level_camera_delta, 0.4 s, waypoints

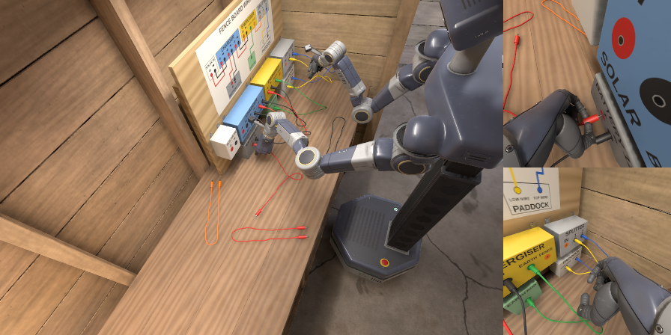R 151 808 1104, -43 90 7, 16 0 99, 11, tips 17 29 107, 17 65 108, 6 43 74, -10 40 66, -21 39 59. L -127 1006 846, -22 77 59, 39 -49 78, 1, tips 18 -35 106, 18 -57 108, 7 -45 63, -10 -43 56, -22 -42 51. Base. Camera 1047, -13 81 58, 99 16 0

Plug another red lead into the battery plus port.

R500500500500500500501t500500500i500499500m500500500r500500500l500500499 L497499500500500500499t502491496i502510495m500500500r500500500l500500500 B500500500
